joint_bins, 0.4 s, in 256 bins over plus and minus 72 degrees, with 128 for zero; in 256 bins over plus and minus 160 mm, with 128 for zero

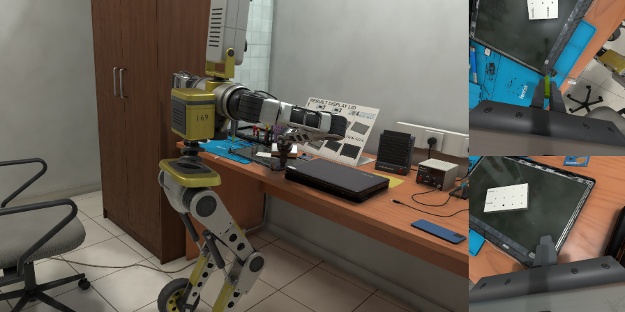R joints 78 25 -109 112 -144 45 59, 407 46 772, 37 50 -78, 79 -61 -2, 0. L joints 90 84 -94 133 -93 88 167, 302 318 867, -1 2 -100, -88 -47 0, 10. Torso joints 341. Base. Camera -671 -1324 1320, 49 82 -29, 86 -50 4

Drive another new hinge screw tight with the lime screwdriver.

128 128 128 128 128 128 128 0 126 128 129 128 127 128 96 0 128 128 128 128
